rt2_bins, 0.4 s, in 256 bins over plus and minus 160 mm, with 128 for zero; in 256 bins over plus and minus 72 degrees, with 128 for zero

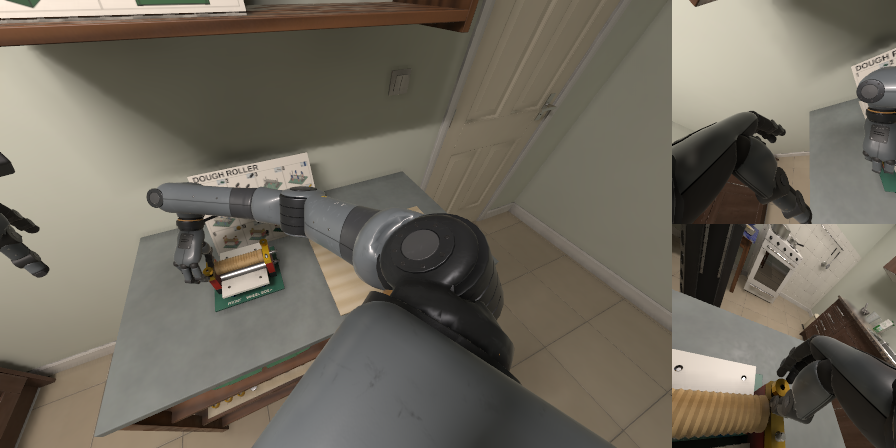R 614 -112 132, 0 1 -100, -54 84 1, 28, tips 17 25 123, 26 69 124, 6 70 125, -13 40 67. L 605 60 430, 0 0 -100, -100 0 0, 96, tips 17 13 122, 29 -106 123, 6 -107 125, -18 -107 121. Base. Head -53 47. Camera 100 -61 710, 41 -54 -73, -80 -61 0

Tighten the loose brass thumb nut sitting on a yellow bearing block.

0 128 128 128 128 128 128 177 128 128 128 128 128 128 128 128 128 128 128 128 128 128 128 128 128 128 0 128 128 128 128 128 128 128 128 128 128 128 128 128 128 128 128 128
